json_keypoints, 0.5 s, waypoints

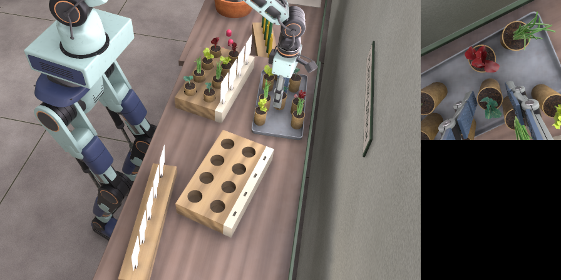R 619 174 58, 0 0 -100, 0 -100 0, 52. Camera 823 -858 1091, -25 58 -77, 92 40 0
{"arm": {"points": [618.1, 173.8, 177.8, 618.6, 209.9, 57.9, 618.5, 137.9, 57.8]}}

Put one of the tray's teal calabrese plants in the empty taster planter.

{"arm": {"points": [618.3, 173.8, 178.1, 618.5, 201.8, 58.1, 618.4, 145.9, 58.1]}}
